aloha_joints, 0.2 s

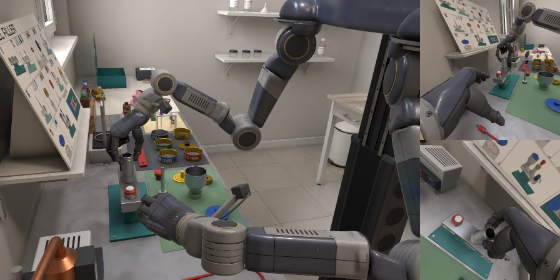R joints 24 26 -19 94 17 -83 -10, 547 -239 184, 0 1 -100, 99 15 0, 26, tips 14 26 124, 25 66 125, 7 67 125, -10 42 56, -22 42 51. L joints 60 37 -83 83 104 -53 -43, 471 45 175, -13 -66 -74, -67 61 -42, 96, tips 15 12 123, 21 -106 124, 4 -106 125, -12 -107 122, -28 -104 102. Torso joints 649. Base. Camera 582 624 619, -28 -87 -40, -96 29 5
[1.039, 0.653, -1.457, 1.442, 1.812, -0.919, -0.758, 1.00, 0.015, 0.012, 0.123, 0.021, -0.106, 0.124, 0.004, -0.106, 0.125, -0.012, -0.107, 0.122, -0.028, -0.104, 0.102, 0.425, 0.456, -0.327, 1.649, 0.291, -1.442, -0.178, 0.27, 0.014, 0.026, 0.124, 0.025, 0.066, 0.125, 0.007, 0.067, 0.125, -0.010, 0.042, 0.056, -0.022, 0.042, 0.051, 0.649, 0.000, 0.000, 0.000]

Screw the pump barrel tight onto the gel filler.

[1.040, 0.653, -1.457, 1.442, 1.812, -0.919, -0.759, 1.00, 0.015, 0.012, 0.123, 0.021, -0.106, 0.124, 0.004, -0.106, 0.125, -0.012, -0.107, 0.122, -0.028, -0.104, 0.102, 0.290, 0.433, -0.339, 1.683, -0.072, -1.483, 0.337, 0.12, 0.019, 0.052, 0.115, 0.022, 0.052, 0.121, 0.006, 0.054, 0.120, -0.010, 0.043, 0.056, -0.021, 0.041, 0.051, 0.649, 0.000, 0.000, 0.000]
